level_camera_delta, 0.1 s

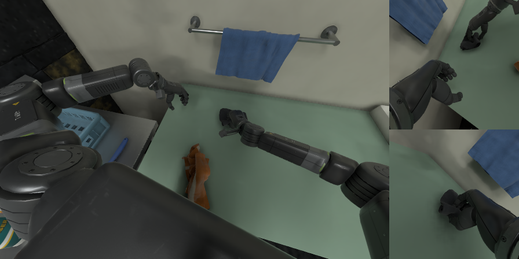R 179 557 415, -2 93 36, -7 -36 93, 15, tips 17 38 121, 21 66 124, 4 70 124, -13 69 122, -27 70 110. L -83 446 437, 0 100 0, -85 0 -52, 46, tips 15 -16 124, 21 -77 125, 4 -77 125, -13 -78 121, -28 -80 109. Base. Head 26 54. Camera 578, -1 83 56, 100 1 0

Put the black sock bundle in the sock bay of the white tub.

R499501502499500500498t499499500i500497500m500498499r501496500l500497500 L500500500500500500501t500500500i500501500m500500500r500501500l500500500 B500500500
